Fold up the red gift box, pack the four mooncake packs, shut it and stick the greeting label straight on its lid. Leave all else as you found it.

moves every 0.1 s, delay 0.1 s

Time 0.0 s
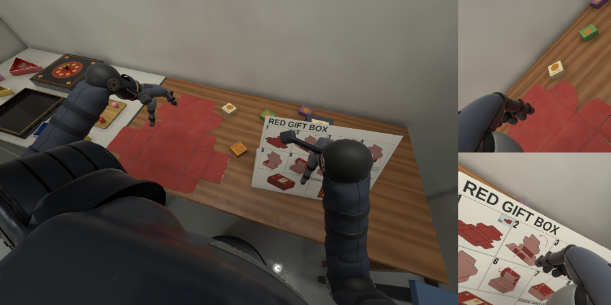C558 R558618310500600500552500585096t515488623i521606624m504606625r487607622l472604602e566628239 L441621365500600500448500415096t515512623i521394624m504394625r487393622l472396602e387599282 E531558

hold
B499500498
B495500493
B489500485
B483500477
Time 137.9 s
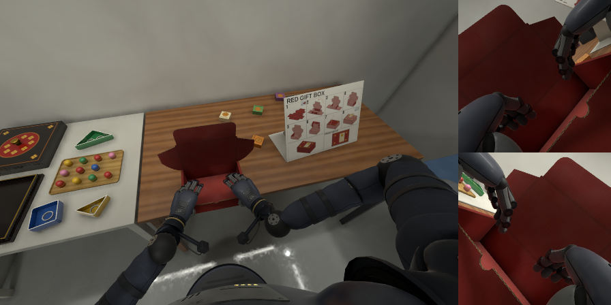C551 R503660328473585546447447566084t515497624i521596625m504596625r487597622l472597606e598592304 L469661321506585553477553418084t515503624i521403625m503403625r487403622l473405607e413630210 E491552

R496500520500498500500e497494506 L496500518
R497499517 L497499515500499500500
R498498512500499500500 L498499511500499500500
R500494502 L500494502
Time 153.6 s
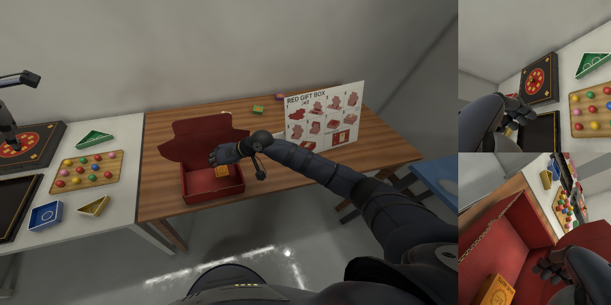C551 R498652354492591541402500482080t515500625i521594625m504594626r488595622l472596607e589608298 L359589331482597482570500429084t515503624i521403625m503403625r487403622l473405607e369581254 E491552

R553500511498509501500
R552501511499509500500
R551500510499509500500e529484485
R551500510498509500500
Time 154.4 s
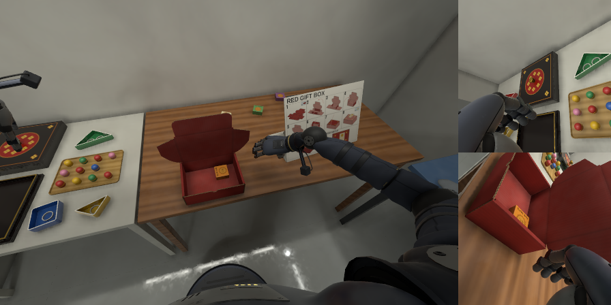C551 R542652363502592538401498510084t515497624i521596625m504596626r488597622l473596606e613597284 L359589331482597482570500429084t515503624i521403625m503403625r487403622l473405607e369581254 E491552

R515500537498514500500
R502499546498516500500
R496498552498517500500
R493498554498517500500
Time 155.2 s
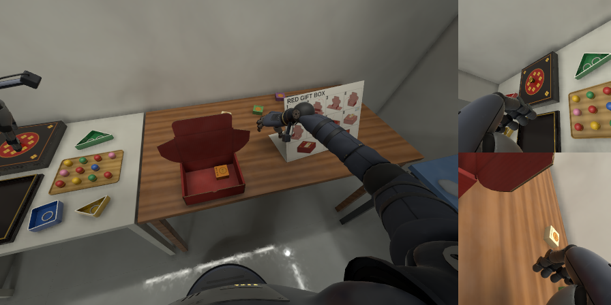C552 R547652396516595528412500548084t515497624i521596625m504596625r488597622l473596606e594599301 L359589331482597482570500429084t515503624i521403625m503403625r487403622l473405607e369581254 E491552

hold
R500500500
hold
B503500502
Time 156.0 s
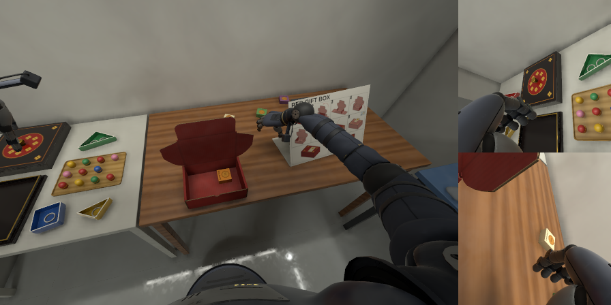C551 R546651397516594530412499548084t515497624i521596625m504596626r488597622l473596606e594599301 L358588331481597482570500429084t515503624i521403625m503403625r487403622l473405607e369581255 E491552

B558502537
B560502537
B559502536
B554502534
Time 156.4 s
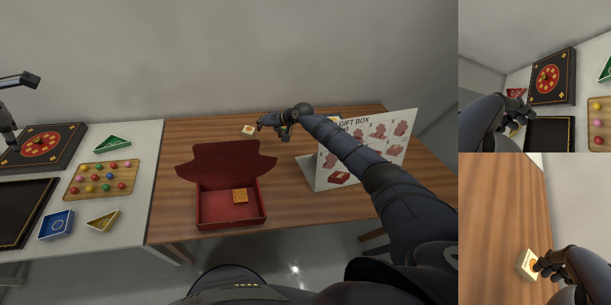C552 R546652396516594529412500548084t515497624i521596625m504596625r488597622l473596606e596599297 L358589331482597481570500429084t515503624i521403625m503403625r487403622l473405607e370581252 E491552

B546502528
L500499499 B534501520
B520501511
R503497496 L502497496
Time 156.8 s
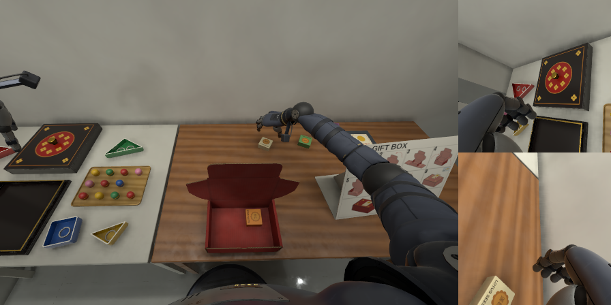C552 R547652396516595528412501548084t515497624i521596625m504596625r488597622l473596606e595599299 L359589330482597481570499429084t515503624i521403625m503403625r487403622l473405607e370581251 E491552

L503496495
hold
hold
hold
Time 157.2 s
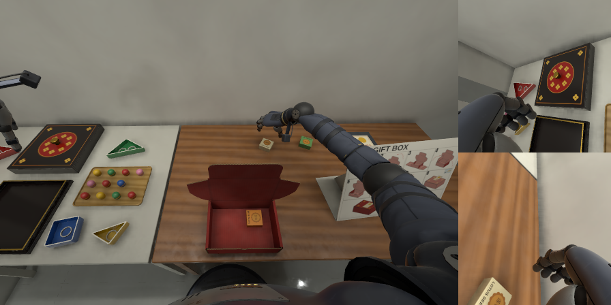C551 R547651397516594529412500548084t515497624i521596625m504596625r488597622l473596606e594599303 L358588331481597482570500429084t515503624i521403625m503403625r487403622l473405607e369581255 E491552

hold
hold
hold
R500509499t500501500i500499500r500497500l499499501 B500500500
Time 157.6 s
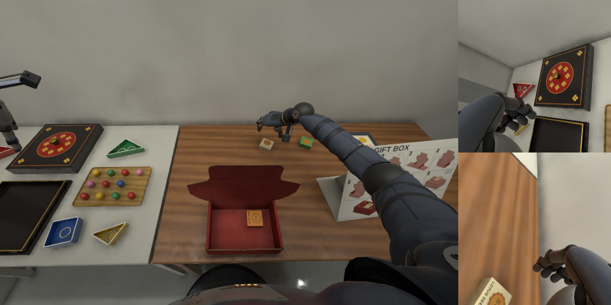C551 R547652397516594529412500548084t515497624i521596625m504596625r488597622l473596606e594599302 L359589331482597482570500429084t515503624i521403625m503403625r487403622l473405607e369581254 E491552

R500520501t500507501i500496501m500498500
R499525501t500503500i500497500m500497500r500498500
R500524500500501500500t500506501i500497501m500498500r500499500
R500524499t500499500i500500499m500498500
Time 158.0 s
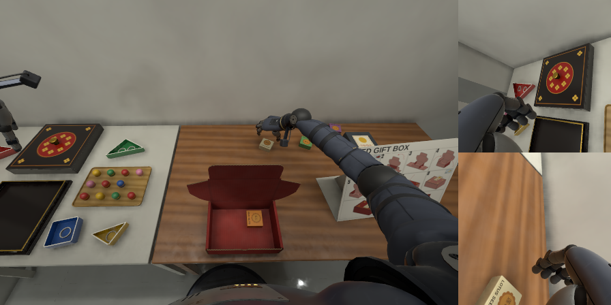C551 R547659397516594529412500548077t515502625i521593626m504594625r488594622l472595607e592601301 L359589331482597482570500429084t515503624i521403625m503403625r487403622l473405607e369581254 E491552

R500523500t500504500i500499500r500499500l500499500
R500521500t500498499i500500499
R500519500t500503500i500498500m500498500
R500518500t500497500i500501500m500499500
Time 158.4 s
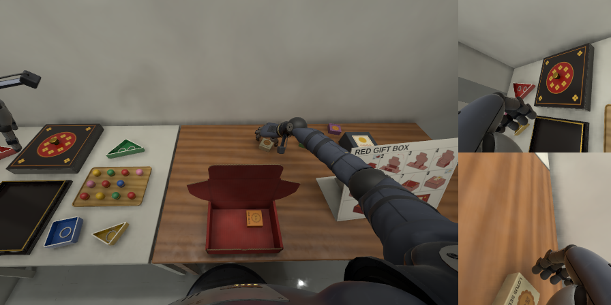C551 R547669397516595528413500549074t515503625i521592625m504593625r488593622l472594607e588604301 L359589331482597482570500429084t515503624i521403625m503403625r487403622l473405607e369581254 E491552

R500517500t500498500i500501500
R500511499i500501500
hold
hold
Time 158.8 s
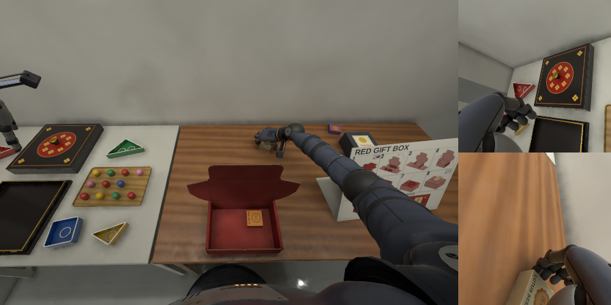C551 R547675397516595528413500549076t515501625i521593625m504592625r488593622l472594607e585606302 L359589331482597482570500429084t515503624i521403625m503403625r487403622l473405607e369581254 E491552

Rt500502500i500496500m500496500r500497500l501490502
Rt500503500i500495500m500495500r500496500l501488502
Ri500495500m500495500r500496500
Rt500503500i500495500m500495500r500496500l500493500
Rt500503500i500495500m500495500r500496500l500494500
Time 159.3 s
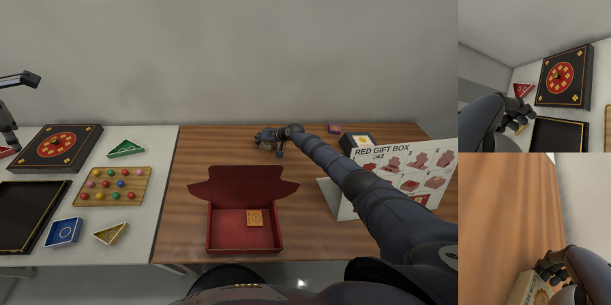C551 R546675397516594529413500549069t515503625i521588625m504588626r488590622l473583609e585606302 L359589331482597482570500429084t515503624i521403625m503403625r487403622l473405607e369581254 E491552

Rt500503500i500495500m500495500r500496500l500494500
Rt500503500i500495500m500495500r500495500l500494500
Rt500503500i500495500m500495500r500495500l500494500
Rt500503500i500495500m500495500r500495500l500494500
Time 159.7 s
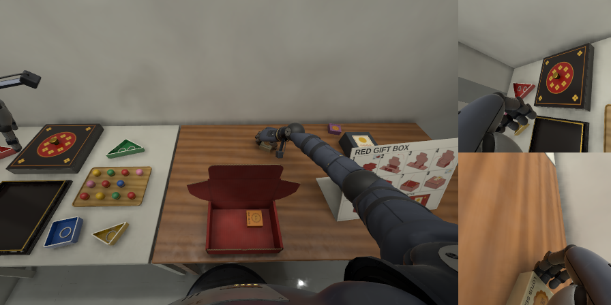C551 R546675397516594529413500549062t515506625i521583625m504583626r488586622l473577609e585606302 L359589331482597482570500429084t515503624i521403625m503403625r487403622l473405607e369581254 E491552

Rt500504500i500495500m500494500r500495500l500495500
Rt500499500i500495500m500499500r500495500l500495500
Rt500507500i500497500m500499499r500493500l500505500
Rt501516499i500495499m500497499
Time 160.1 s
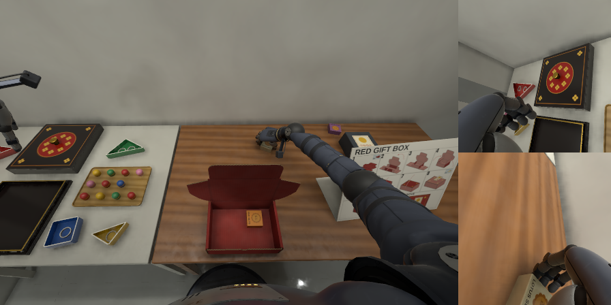C551 R546675397516594529413500549055t515508625i521578625m504578626r488579622l473570609e585606301 L359589331482597482570500429084t515503624i521403625m503403625r487403622l473405607e369581254 E491552

Rt501523498i500492499m500495499r500497499
R500497500m500495499r500497499
R500481500t500522497i500488498m500492498l500498500
R502465497
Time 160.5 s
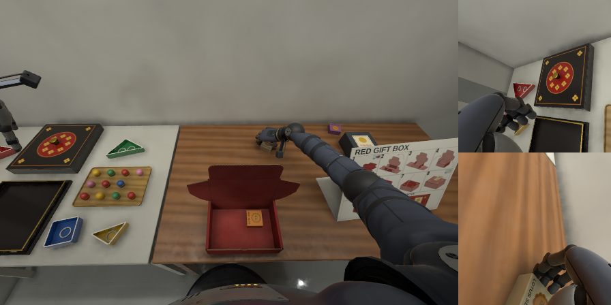C551 R546675397516594529413500549053t516510625i521578625m504578625r488577622l473575609e585606301 L359589331482597482570500429084t515503624i521403625m503403625r487403622l473405607e369581254 E491552

R509468480500498501500
R516482460499496501500
R519489451499495501500
R520489450499495501500
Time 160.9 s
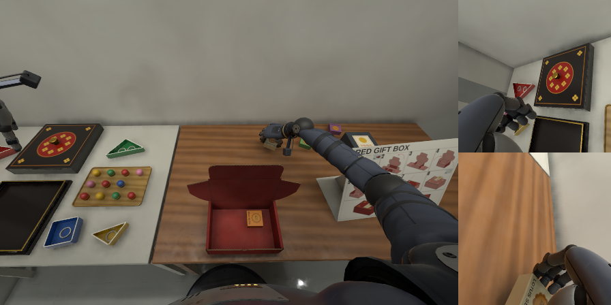C551 R550663388515595529411500546053t516509625i521577625m504577625r487577622l473573609e598603295 L359589331482597481570500429084t515503624i521403625m503403625r487403622l473405607e369581254 E491552

R519490451499496501500
R519490451499496501500
R519490451499495501500e537472467
R519490451499495501500e535466469
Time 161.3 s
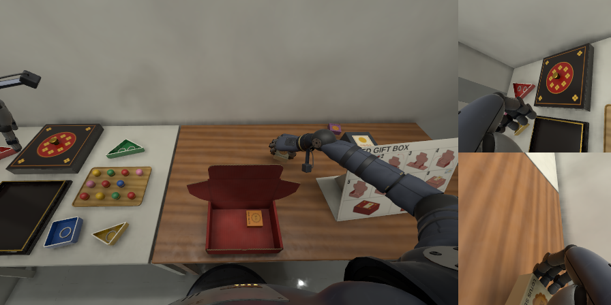C551 R558658367512595530409499540053t516509625i521577625m504577625r487577622l473573609e616597279 L359589331482597482570500429084t515503624i521403625m503403625r487403622l473405607e369581254 E491552

R519490451499495501500
R519490451499495501500
R520489451499495501500t499522497m500493499
R519490451499496501500
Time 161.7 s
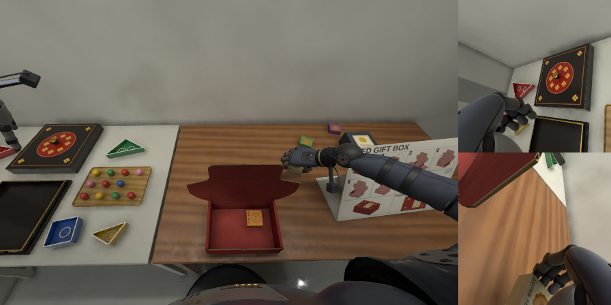C551 R565654349509595530406498534053t516509625i521577625m504577625r487577622l473573609e629581266 L358588331482597482570500429084t515503624i521403625m503403625r487403622l473405607e369581254 E491552

R518490453499496501500
R517491455499495501500
R517491459499495501500e502449490
R517492462499497500500e501463483
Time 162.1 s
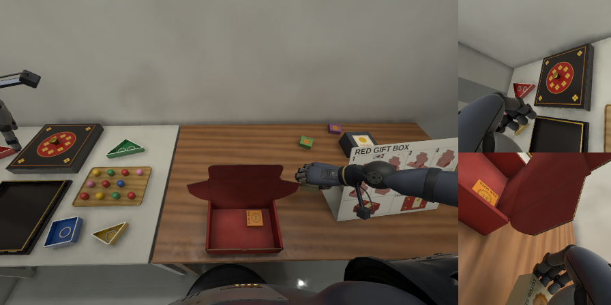C551 R573649326505595530404497527053t515509625i521577625m504577625r487577622l473573609e635555260 L359588331482597482570500429084t515503624i521403625m503403625r487403622l473405607e369581254 E491552

R514492469500498500500e501476479
R508496481e500489487
Re500497496
hold
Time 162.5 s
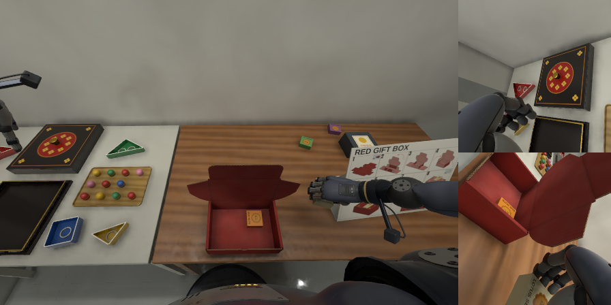C551 R578647313504595530403497523053t515509624i521577625m504577625r487577622l473573609e636544253 L359589331482597482570500429084t515503624i521403625m503403625r487403622l473405607e369581254 E491552

hold
hold
Rt498522497 B500500496
B500500489
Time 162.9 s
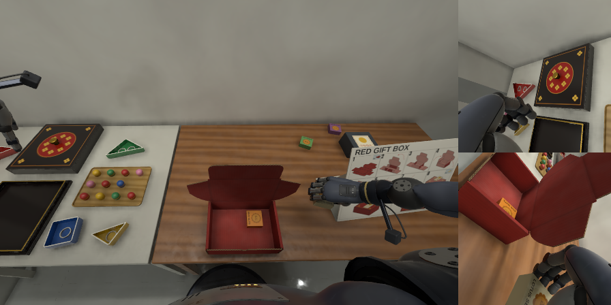C551 R579647312504596529403497523053t515509624i521577625m504577625r487577622l473573609e636544253 L359589331482597482570500429084t515503624i521403625m503403625r487403622l473405607e369581254 E491552

B500500481
B500500475
R501500500 L501500501 B500500469
B500500463
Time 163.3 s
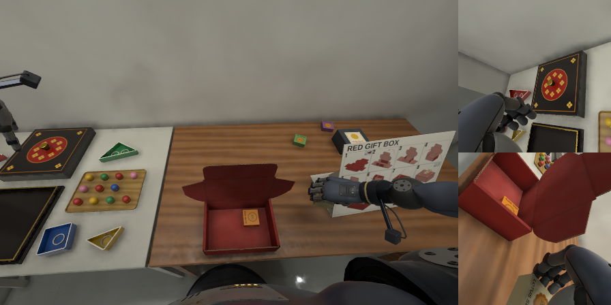C551 R579647312504596529403497523053t514509624i521577625m504577625r487577622l473573609e636544253 L359589331482597482570500429084t515503624i521403625m503403625r487403622l473405607e369581254 E491552

R501500499 L501500500 B500500456
B500500451
B500500445
L501499501 B500500440
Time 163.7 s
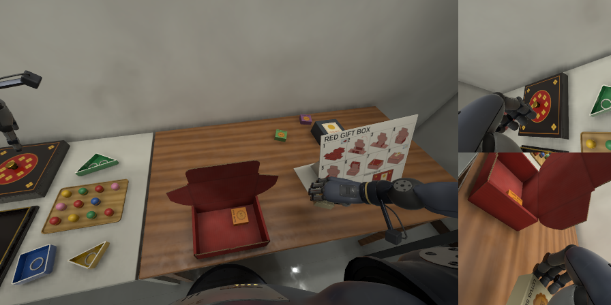C551 R579647312504596529403497523053t514509624i521577625m504577625r487577622l473573609e636544253 L359589331482597482570500429084t515503624i521403625m503403625r487403622l473405607e369581254 E491552

B500500435
B500500432
R501499499 B500500428
B500500424
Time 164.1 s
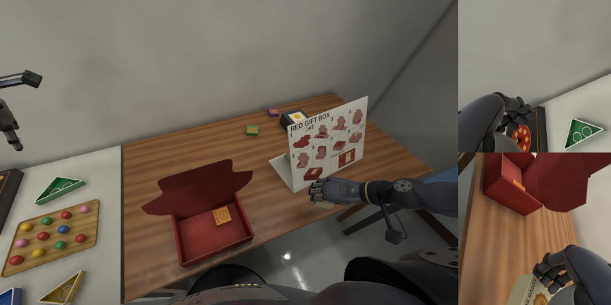C551 R579647312504596529403497523053t514509624i521577625m504577625r487577622l473573609e637544249 L359589331482597482570500429084t515503624i521403625m503403625r487403622l473405607e370581258 E491552

Rt501522497i499489498 B500500421
L501500500 B500500419
B500500417
B500500415
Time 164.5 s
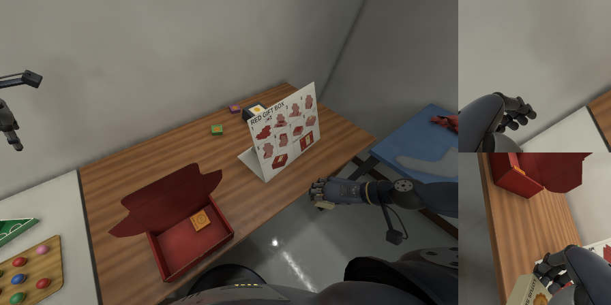C551 R579647312504596529403497523053t515509624i521577625m504577625r487577622l473573609e636544253 L359589331482597481570500429084t515503624i521403625m503403625r487403622l473405607e369581255 E491552

B500500414
B500500414
B500500415
B500500416
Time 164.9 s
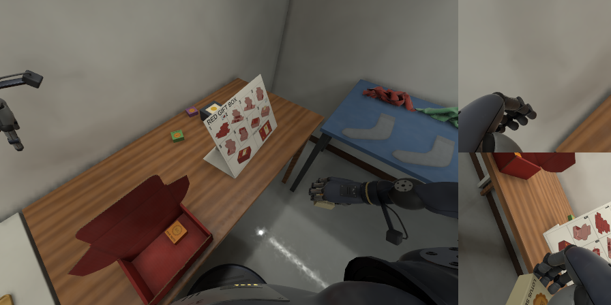C551 R579647312504596529403497523053t515509624i520577625m504577625r487577622l473573609e637544248 L359589331482597481570500429084t515503624i521403625m503403625r487403622l473405607e371581259 E491552

B500500417
B500500419
B500500422
B500500425
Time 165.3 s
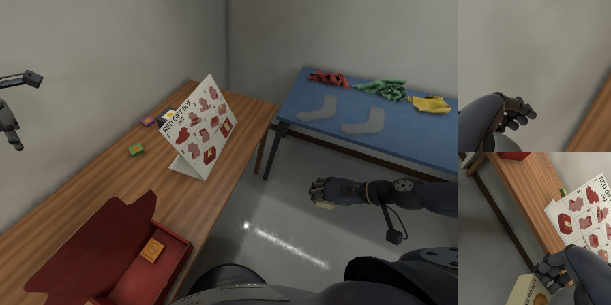C551 R579647312504596529403497523053t515509624i520577625m504577625r487577622l473573609e636544253 L359589331482597481570500429084t515503624i521403625m503403625r487403622l473405607e369581255 E491552

B500500428
B500500432
L499500499 B500500437
B500500442
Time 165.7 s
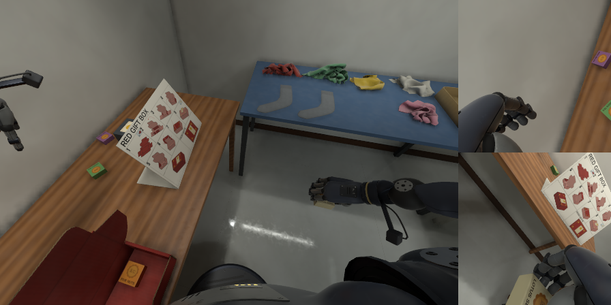C551 R579647312504596529403497523053t515509624i520577625m504577625r487577622l473573609e636544249 L359589331482597481570500429084t515503624i521403625m503403625r487403622l473405607e370581258 E491552

R499500500 B500500447
B500500453
B500500459
L499500499 B500500465
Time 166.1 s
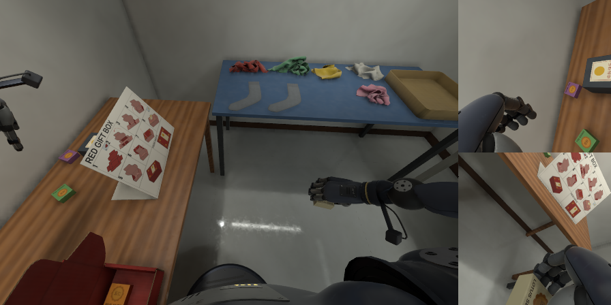C551 R579647312504596529403497523053t515509624i520577625m504577625r487577622l473573609e635544253 L359589331482597481570500429084t515503624i521403625m503403625r487403622l473405607e369581254 E491552

R500499500 B500500471
B500500477
Rt499522497m500492498 B500500484
R499500500 L499500499 B501500491
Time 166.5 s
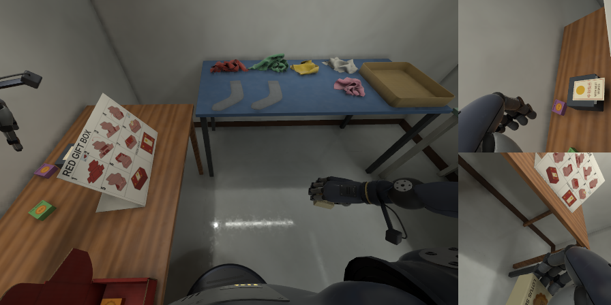C551 R579647312504596529403497523053t515509624i520577625m504577625r487577622l473573609e635544253 L359589331482597482570500429084t515503624i521403625m503403625r487403622l473405607e369581254 E491552

B502500500
B510501513
B522501529
R498500503 L497502502 B534502544
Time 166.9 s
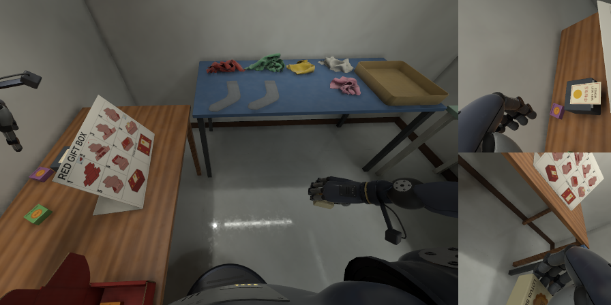C551 R578647313504595530403496523053t515509624i520577625m504577625r487577622l473573609e635544254 L359588331481597482570500429084t515503624i521403625m503403625r487403622l473405607e369581255 E491552

L497504504 B543503555
R498501504 L497503503 B549503564
B552503566
R499499499500499500500 B550503565
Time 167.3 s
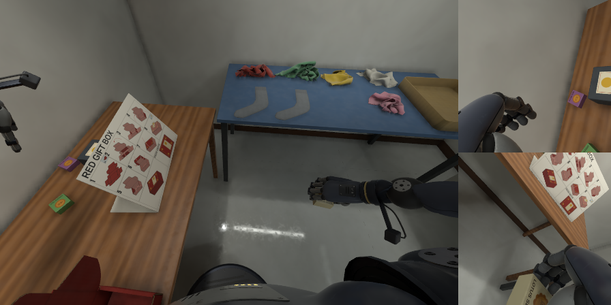C551 R578647313504596529403496523053t515509624i520577625m504577625r487577622l473573609e634544259 L358589330481597482570500429084t515503624i521403625m503403625r487403622l473405607e367581253 E491552

L499499498 B545503560
B538502549
B527501534
L502498498 B514501517
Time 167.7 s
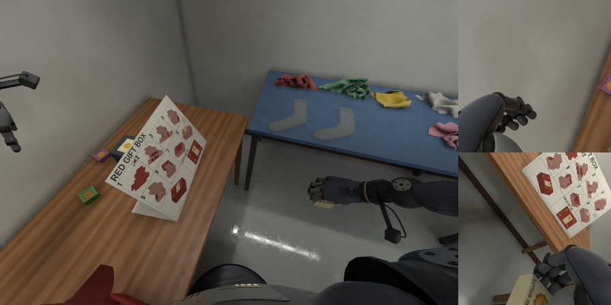C552 R578647312503596529403497522053t515509624i520577625m504577625r487577622l473573609e636544253 L358589330482597481570499429084t515503624i521403625m503403625r487403622l473405607e369581253 E491552

R502498496 L503497497
R503498495501501500500
L502498498
hold
